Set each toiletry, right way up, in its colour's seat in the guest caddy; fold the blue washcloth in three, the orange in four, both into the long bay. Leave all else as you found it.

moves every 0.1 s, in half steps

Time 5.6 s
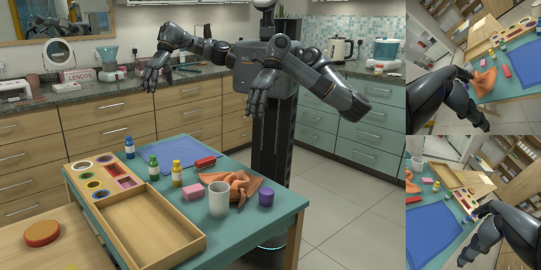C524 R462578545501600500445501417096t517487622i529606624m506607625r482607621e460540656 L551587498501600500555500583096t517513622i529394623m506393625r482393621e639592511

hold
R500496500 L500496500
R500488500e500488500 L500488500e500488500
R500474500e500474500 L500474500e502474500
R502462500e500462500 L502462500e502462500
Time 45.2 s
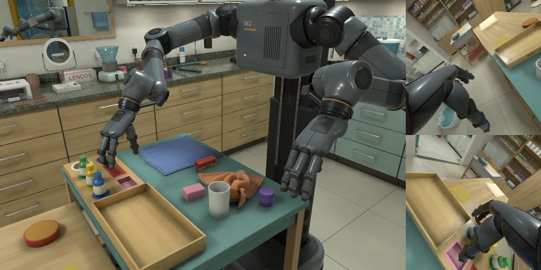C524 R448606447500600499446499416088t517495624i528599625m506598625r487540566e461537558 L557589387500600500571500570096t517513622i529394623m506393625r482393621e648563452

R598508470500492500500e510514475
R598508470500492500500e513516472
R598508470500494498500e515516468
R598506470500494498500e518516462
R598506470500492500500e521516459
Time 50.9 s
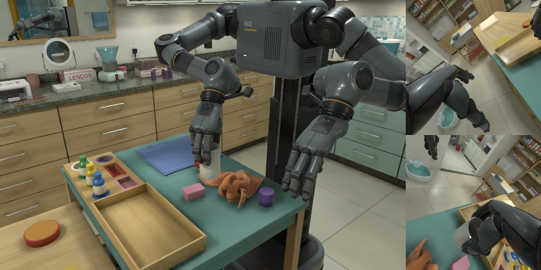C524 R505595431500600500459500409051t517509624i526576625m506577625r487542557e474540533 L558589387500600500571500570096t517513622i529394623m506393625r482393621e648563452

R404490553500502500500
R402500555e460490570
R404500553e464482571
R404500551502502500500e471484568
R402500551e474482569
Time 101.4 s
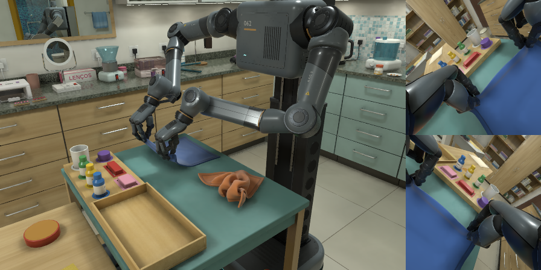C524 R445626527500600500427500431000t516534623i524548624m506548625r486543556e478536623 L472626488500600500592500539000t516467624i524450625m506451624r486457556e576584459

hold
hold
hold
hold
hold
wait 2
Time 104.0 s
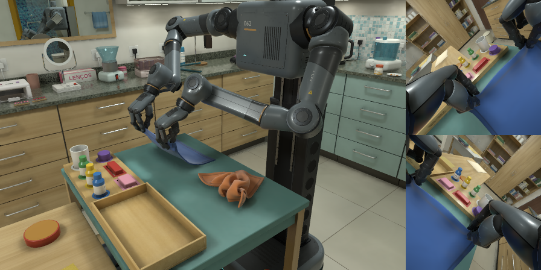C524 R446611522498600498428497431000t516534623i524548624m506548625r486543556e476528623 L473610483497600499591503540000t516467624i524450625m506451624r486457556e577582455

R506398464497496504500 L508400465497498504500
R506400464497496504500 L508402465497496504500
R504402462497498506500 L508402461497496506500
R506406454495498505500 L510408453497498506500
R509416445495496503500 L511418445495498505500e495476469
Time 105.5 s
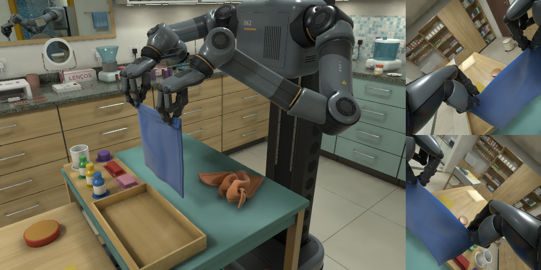C524 R454571467487598486436481425000t516535623i524548624m506548625r486543556e460536582 L483570429483598491587519545000t515467624i524450625m506451625r486457556e591572436

R514502413495496503500 L513506411497498506500
R514502413495496503500 L515504411497498506500
R514502413493496505500 L515504411497498506500
R514502415493496505500 L514504413
R511502431e512500439 L512504429497500504500
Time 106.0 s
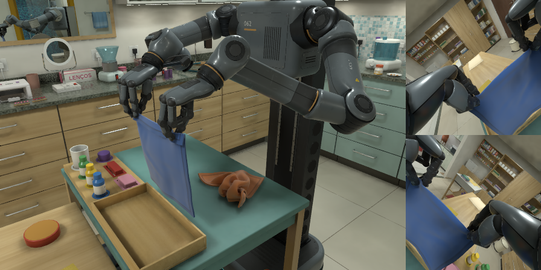C524 R458571443485597481439476424000t516535623i524549624m506548625r486543556e462540560 L487571405479597489586524546000t515467624i524450625m506451625r486457556e598569433

R508502449497498504500 L509504447497500504500
R505500472 L505502472
L501502492500498502500
L500500500
hold
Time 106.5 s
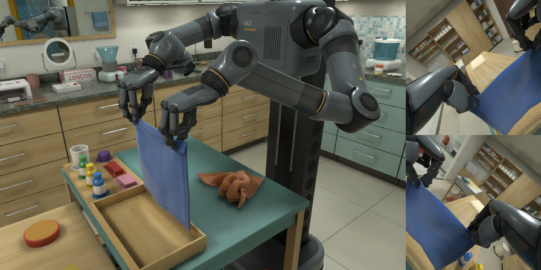C524 R459571436483597480440474424000t516535623i524548624m506548625r486543556e463539553 L488571398477597488585526546000t515467624i524450625m506451625r486457556e600568432

hold
hold
hold
hold
hold
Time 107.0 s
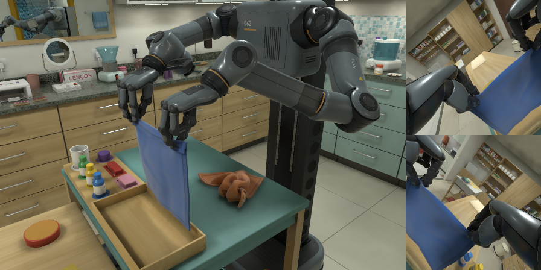C524 R459572436483597480440474424000t516535623i524548624m506548625r486543556e463539554 L488571398477597488585526546000t515467624i524450625m506451625r486457556e600568433

R500514500 L500514500
R500530500498498500500 L500530498
R498548498 L498548498
R493556495 L493554495
R477548482500498498500 L475546482
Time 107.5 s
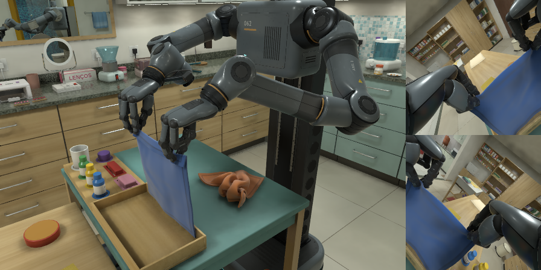C524 R459581436484596479441474424000t516535623i524548624m506548625r486543556e465544554 L487580397477597488585526546000t515467624i524450625m506451625r486457556e601571435

R459534469e508502477 L457534469498500500500
R446524461e509494469 L445524463
R444520460e512494465 L444520460
R448522461e514498462 L447522463
R455528466e518504462 L455528466
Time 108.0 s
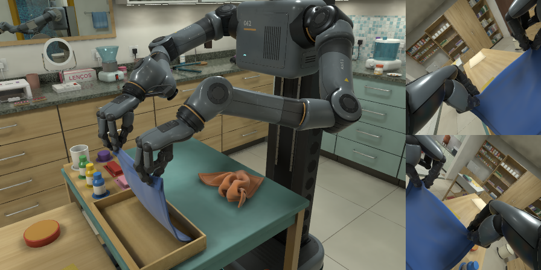C524 R446588426485597480441475423000t516535623i524548624m506548625r486543556e468543545 L474588388478597488585525546000t515467624i524450625m506451625r486457556e588569434

R466540474e519512469 L465538476
R475550482e520516475 L475548482
R484556489e521522481 L484556489
R489554492e521522483 L489552492
R493546495e518520487 L494546497
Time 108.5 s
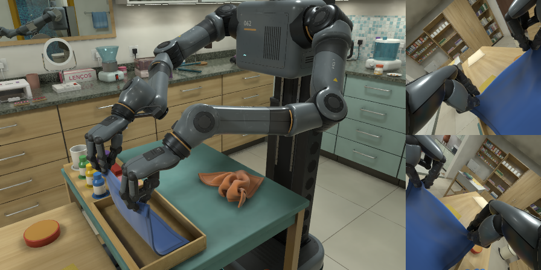C524 R440602421485597480441475423000t516535623i524548624m506548625r486543556e473548539 L468602383478597488585526546000t515467624i524450625m506451625r486457556e581569436

R496534497e514514490 L496534497
R498518498 L498518500
L498504500
R500500502
hold
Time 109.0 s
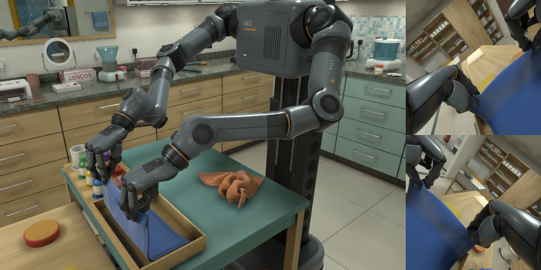C524 R439607421485597479441474423000t516535623i524548624m506548625r486543556e475550537 L467606382477597487585526546000t515467624i524450625m506451625r486457556e580570437

hold
hold
hold
hold
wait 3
R513504510 L515504509
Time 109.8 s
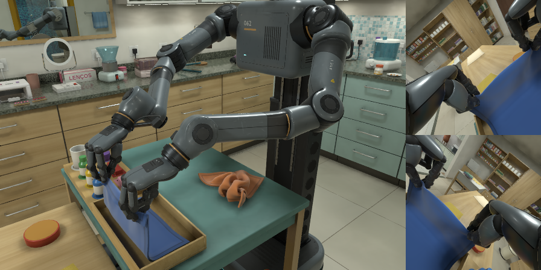C524 R439607421485597479441474423000t516535623i524548624m506548625r486543556e475550537 L467606383477597487585526546000t515467624i524450625m506451625r486457556e580570437

R525510520500502500500 L529510521
R540516531 L541516531
R549520536 L551518537
R552524539e493524545 L554524539
R550526539e493522539 L553526537502500500500
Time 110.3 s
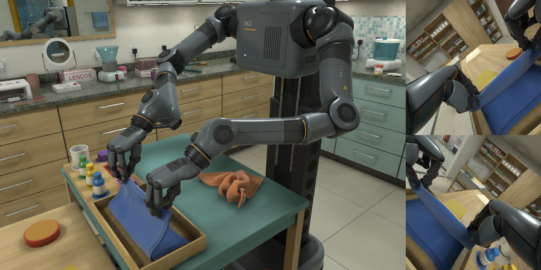C524 R451612430484597479441474424000t516535623i524548624m506548625r486543556e473555547 L479612392477597487585526546000t515467624i524450625m506451625r486457556e593576441

R549530536500500500500e498522534 L549528534
R545532532 L545530532
R543534531 L543532531
R540536529 L540534529
R523540518 L523538518
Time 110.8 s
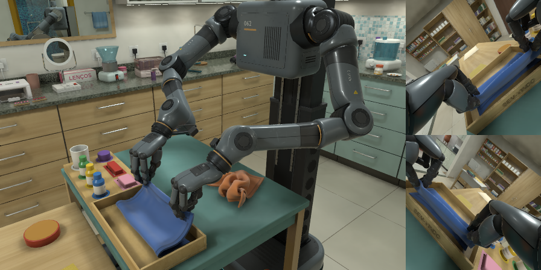C524 R463621438484596479441474424000t516535623i524548624m506548625r486543556e474562555 L491620400477597488585526546000t515467624i524450625m506451625r486457556e606582448

R505542505 L505542505
R484534487 L484536487
R465522476 L465524476
R458516471e506490464 L458516471
R460512471e508488463 L460514471
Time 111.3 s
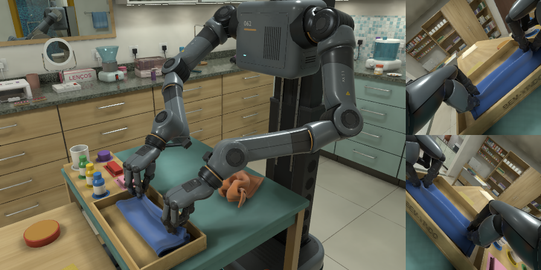C524 R456628434484597479441474424000t516535623i524548624m506548625r486543556e478564550 L484628395477597488585526546000t515467624i524450625m506451625r486457556e599582448

R465508476e509492469 L467508476
R475506482e508496477 L476506484
L487504492
R496500497
hold
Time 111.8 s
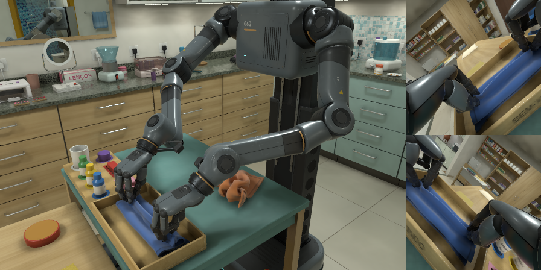C524 R452630430484597479441474424000t516535623i524548624m506548625r486543556e479563545 L480629392477597488585526546000t515467624i524450625m506451625r486457556e592581446

L500498500
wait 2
Rt506536483m500482488 Lt507461481i498522489
R500498500t504525490i499491496m500492493r500499502 Lt505471488i499512494m500509493r500501502
Rt502502499i501510501m500512500r500499505 Lt503492497i501494499m500492498r500501505
Rt501485501i502525501m500527501r500497507 Lt502508500i502483501m500483500r500502509
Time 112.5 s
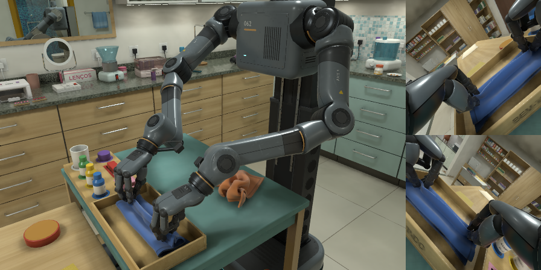C524 R452629430484597479441474424000t516536623i524551625m506551625r487542558e479563545 L480629392477597488585526546002t515466623i524447625m506448624r487458558e592581446

Rt501481501i502525500m500524500r500498507 Lt502512500i502481499m500480500r500501508
Rt500480500i502520498m500518499r500499506 Lt501515501i502482499m500483501
Rt500492500i501508499m500506499 Lt500507500i501492499m500493500
Ri500501500m500501500 Lt500502500i500499500
Rt500501500 Lm500502500
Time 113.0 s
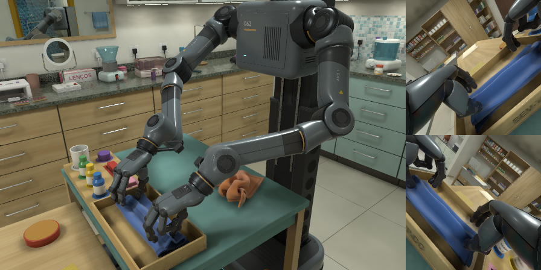C524 R452629430484597479441474424042t517517624i526576624m506576624r487540566e479563545 L480629392477597488585526546034t517478623i526428624m506428624r487459566e592581446

hold
L500498500
R500498502 Lt500499500
R498498500
R489500492 L491500492
R480500485 L480500485
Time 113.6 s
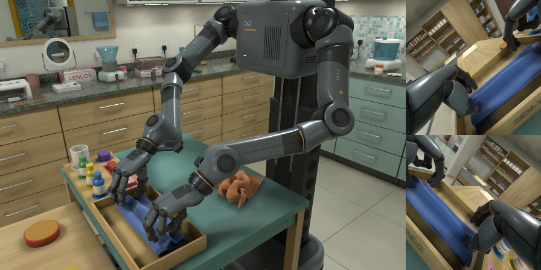C524 R451629430484597479441474424040t517518623i526575625m506575625r487540567e480563544 L479629392477597488585526546031t517477623i526429624m506430624r487459566e591580446

R469500477 L467500478
R462494473 L463494476
R474470484 L475474482
R494442499500496500500 L493450495
R515428517504484501500e447460540 L515432509500496498500e527492484
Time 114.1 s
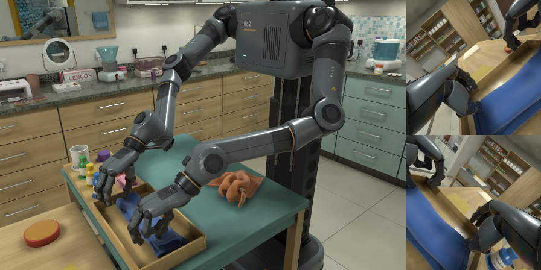C524 R444623425485597479441474423040t517518623i526575625m506575625r487540567e479558540 L472624387477597488585526546031t517477623i526429624m506430624r487459566e585576442

R533428534506474501500e438450557 L533430524502492498500
R555454550508466499500 L551452545503490496500
R571484558508462499500 L564478565503488494500
R581502564509462497500 L571494576505488495500
R584506567509462497500e472472558 L570500578505488497500
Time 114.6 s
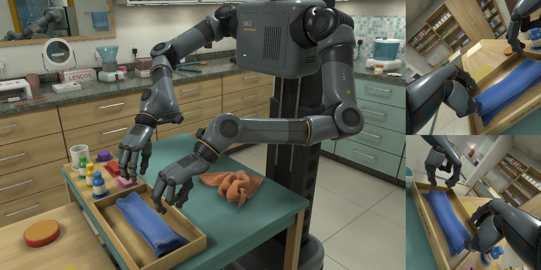C524 R459613438490598481467479408040t517518623i526575625m506575625r487540567e466550557 L486613400481598489581522554031t517477623i526429624m506430624r487459566e600581446

R586508567511462498500 L570504578505488497500
R586508567511462498500 L572506579505488495500
R587508565511462498500 L572506581505488495500
R587508565509462497500e485464532 L570504580503488494500
R587508565509460497500 L570504578503488494500
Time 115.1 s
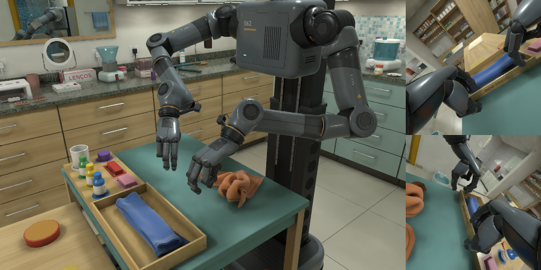C524 R482615456497599487501487401040t517518623i526575625m506575625r487540567e461542569 L505614422486598490575518564031t517477623i526429624m506430624r487459566e617587461

R584510567511460498500 L572504579505488495500e560502554
R583518564511462498500 L572504579505488495500e560498554
R579526560509464497500 L572506579505488495500e559494558
R563530549508470499500 L570506578505488495500
R543528535506476499500 L570504580505488495500
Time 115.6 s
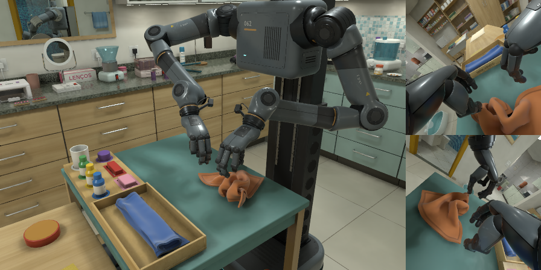C524 R503619473501600493534494406040t517518623i526575625m506575625r487540567e459535572 L524615443490599492568513572031t517477623i526429624m506430624r487459566e634586477

R523518518504486499500 L570506578505488495500
R509508506 L570510578505488495500e561468563
L569520576503488494500e560460556
L567528574503488494500e558456554
L555528560505490497500
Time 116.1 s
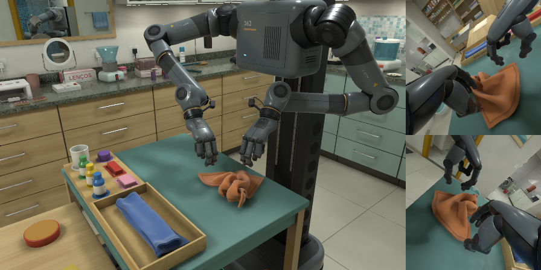C524 R506622475502600495539495408040t517518623i526575625m506575625r487540567e459535571 L543619464495600494560508580031t517477623i526429624m506430624r487459566e650577494

L540524543505492497500
L520516524
hold
hold
hold
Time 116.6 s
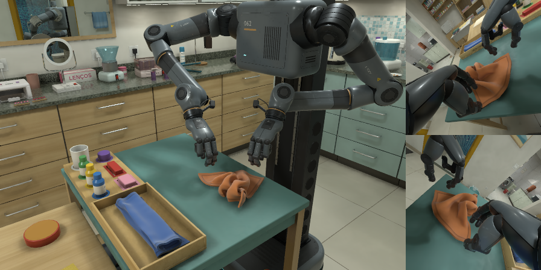C524 R506622475502600495539495408040t517518623i526575625m506575625r487540567e459535571 L549622471497600496557505582031t517477623i526429624m506430624r487459566e654573498

hold
R500512500 L500512500
R500526500 L500526502
R502542500 L498540502
R502550500 L498548502
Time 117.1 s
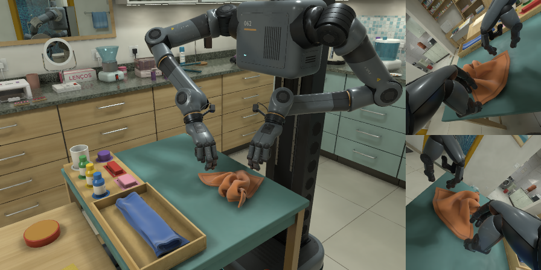C524 R506627475502600496539495408040t517518623i526575625m506575625r487540567e460539570 L548627471497600496557505582031t517477623i526429624m506430624r487459566e654573499

R500550502 L498548502
R500542500498500500500 L500540500
R500528500 L500528500e495504493
R502516500 L500518500e497504491
R500508500
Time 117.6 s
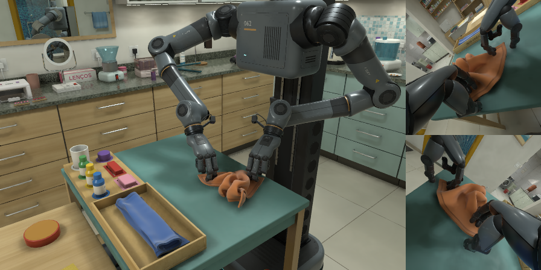C524 R507636475502600495539494408041t517518623i526575625m506575625r487540567e463546570 L548636471497600496557506582031t517477623i526429624m506430624r487459566e652574498

hold
hold
Rt500502501i500497500m500497500 L498506498500500498500t500499500i500502500m500502500
R500508498t500504500i499494500m500495500 L498508498t500497500i500504500m500505500
Rm500495500 L498508498i500504500
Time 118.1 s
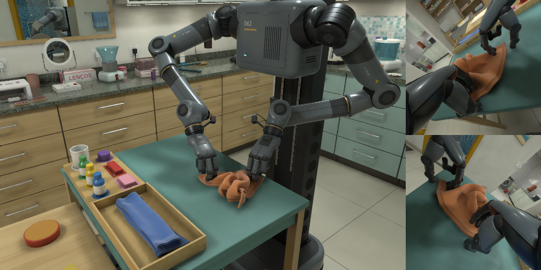C524 R507636475502600495539495408038t516517624i526571625m506572625r487540567e463546570 L548636471497600496557505582029t517477623i525431625m506432624r487459566e652575497

R499508496t500506500i499494500m500495500 L497508495i500504500m500505500
R499508496500500498500i499494500m500495500 L497508493t500496500i500505500m500505500
R501508494i499494500m500495500 L497508493t500495500m500505500
Rt501507500i499493500m500495500 L497508493t500494500i500505500m500505500
R501508494t501508500i499493500m500495500 L497508493t501493500i500505500m500505500
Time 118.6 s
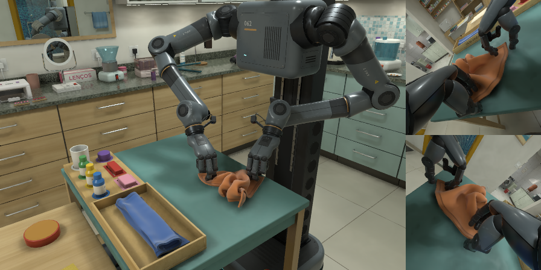C524 R507636474502600495539495408031t516517624i525564625m506565625r487540567e463546569 L547636470497600496557505582025t516479624i525437625m506438625r487459566e651575497

Rt501509499i499492499m500495500 Lt501491499i500505500m500505500
R499510494t501509499i499492499m500495500 L497510491t501490499i499505500m500505500
R499510494t501509499i499492499m500495500 Lt501490499i499506500m500505500
R499508496m500495500 Li499506500m500505500
R499508496t500507500i499494500m500495500 Lt500492500i499506500m500505500
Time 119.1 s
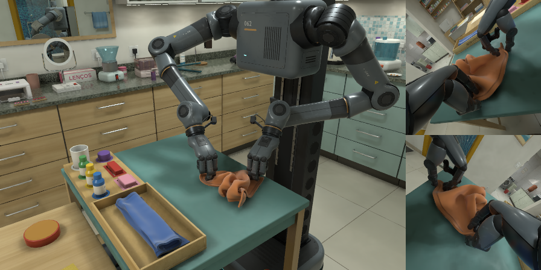C524 R508636473503600495540494408014t517526624i524555625m506558625r487540567e463546568 L547636469497600496557505582010t517472624i524445625m506445625r487459566e651576497

R498508498t500506500i499494500m500495500 Lt500493500i499507500m500505500
Rt500506500i499494499m500495500 Lt500493500i499507499m500505500
Rt500508500m500494500 Lt500492499m500506499
Rt500508500m500494500 Lt500490499m500501500
Rt500509499m500494499 Lt500493499i500501500m500502500
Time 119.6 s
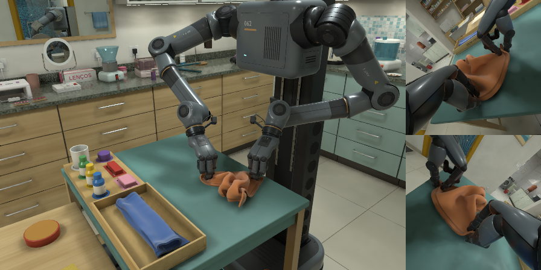C524 R508636472502600495539494408003t517530625i524549624m506550625r487540567e463547567 L547636469497600495557506582003t517468625i524450625m506448625r487459566e651576497

R498508500t500511499 Lt502480494i499508497m500508496r500500499
Rt500510499m500498500 L502508498t504467486i499516493m500516492r500500497
R498506500t500510499 Lt506457478i498521489m500521487
R498504500t500512498 L500504498m500519488r500500497
R498494498t502521493i499491496m500493496r500500499 L500496498r500500497
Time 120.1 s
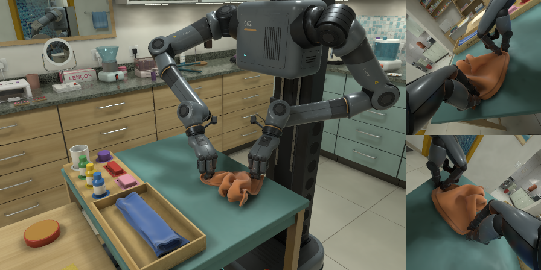C524 R508636473502600495539495408000t516534625i524550625m506549625r487540567e463546567 L547636469497600496557505582000t517465624i524451624m506452624r487459563e651576497

R498482500t504534486i499484493m500486492r500500497 L500482498
R500466500t507544477i498478489m500480487 L500466500r500500497
R502456500r500500497 L502456502
R500460500r500500497e488462498 L502462502r500499497
R500470500r500500497e492472497 L500472500
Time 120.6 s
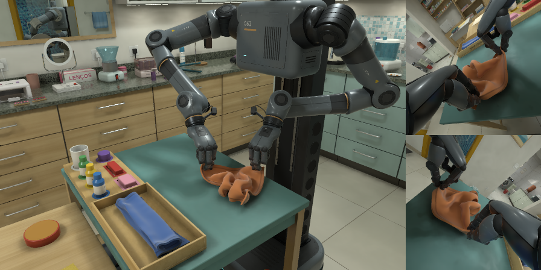C524 R508627472502600495539494408000t516536625i524549624m506547625r487540562e461540568 L547627469497600496557505582000t517465624i524451625m506453623r487459559e652575498

R500484500r500500497e496486499 L500484498r500499498
Rr500500497 Lr500499498
hold
Rr500501498
Rr500501498
hold
Rr500501499
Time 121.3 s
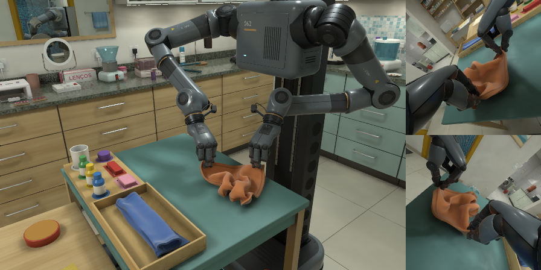C524 R508625472502600495539495408000t516536625i524549624m506547625r487542557e460538568 L547626469497600496557505582000t517465624i524451625m506453623r486457556e652575498

hold
R498496502500504500500r500501499 L494494497500502500500
R491488505500512500500 L487486492500506500500
R482480509502522500500 L480476485500510500500
R476470512502532500500 L473468477500514498500
R473466514500536500500 L466464474500518498500e473520455
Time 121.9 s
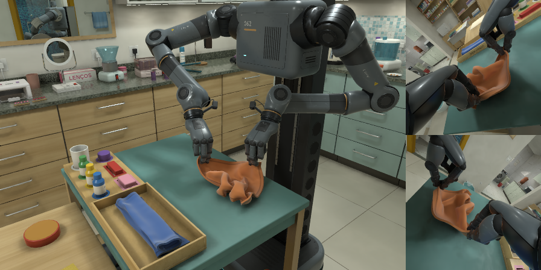C524 R504621474502600496525496403000t516536625i524549624m506547625r486542556e460540574 L543621466498600496563505578000t517465624i524450625m506453623r486457556e649578494

R473466514500536500500 L466464474502518498500e471520453
R473466514502536500500 L470464475502516498500i498522489
R473464514502536500500 L471464479500514500500
R473460514502536500500 L471464479500514500500m500515490
R475458516502536500500 L471464479500514500500
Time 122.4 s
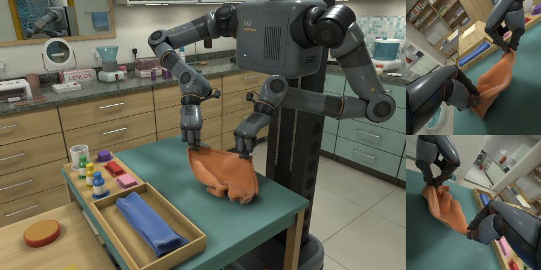C524 R497611478501600497491497401000t516537625i524549624m506547625r486542556e461541583 L534611459498600498574503568000t517465624i524451625m506454623r486457556e641583483

R475456514502538500500 L469460479500514498500m500516490
R478452513502538500500m500482488e497486508 L469458481500514498500
R480452513502534500500e495482503 L465452478502514500500
R484454512502530500500e496484499 L460442475502516500500
R486450510502530500500t507542478e494482497 L458436475500518498500
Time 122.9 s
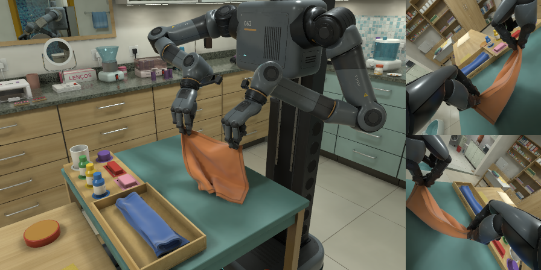C524 R491598481500600498459498409000t516537625i524548624m506547625r486542556e461537586 L525598453499600499582502557000t518465624i524451625m506455623r486457556e628587472

R484442512502532500500 L461436477500516498500
R482426511502534500500 L465432480500514498500
R484410512502534500500 L468420483500512500500
R488414510502526500500e492460485 L472418485500510500500
R495432507502518500500e493476491 L480430489500508500500
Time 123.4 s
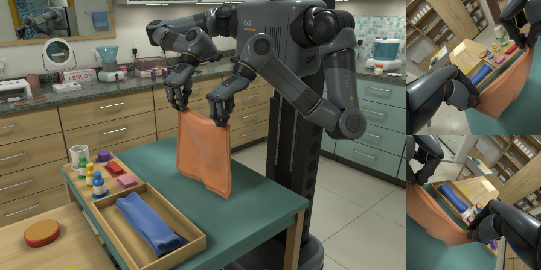C524 R486578484500600499434499425000t516537625i524548624m506548625r486542556e459529584 L515578447500600500589501546000t518465624i524450625m506455623r486457556e606588459

R497456504502510500500e500504490 L489454494500506500500
R498480500 L496480497
hold
R502500500500500500500 L500500500
hold
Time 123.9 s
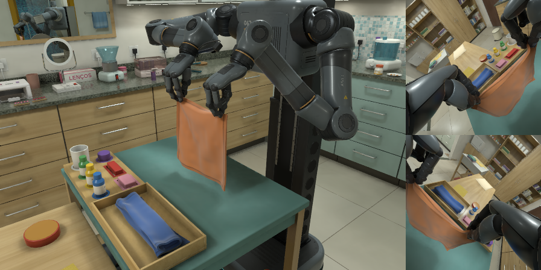C524 R486572485500600500431500428000t516537625i524548624m506548625r486542556e459530583 L514572447499600500590501544000t518465624i524450625m506455623r486457556e600587456

hold
hold
hold
hold
hold
